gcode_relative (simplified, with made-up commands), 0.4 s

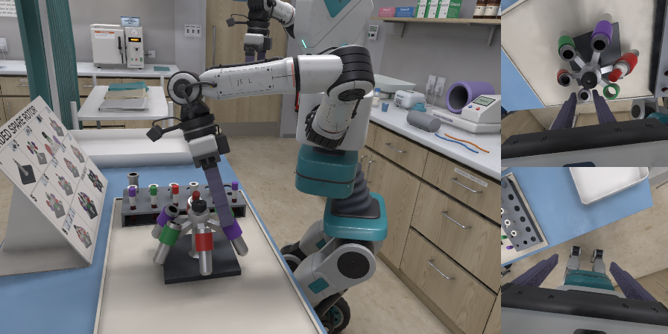R 299 57 281, 0 0 -100, 0 -100 0, 128. L 209 598 120, -35 8 -93, 35 -91 -22, 39. Base. Camera 13 1221 486, 22 -90 -37, -96 -26 6

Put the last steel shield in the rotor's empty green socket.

T2 G91 G1 X8.3 Y-2.6 Z24.8 A0.0 B-0.4 C0.0 S39.5
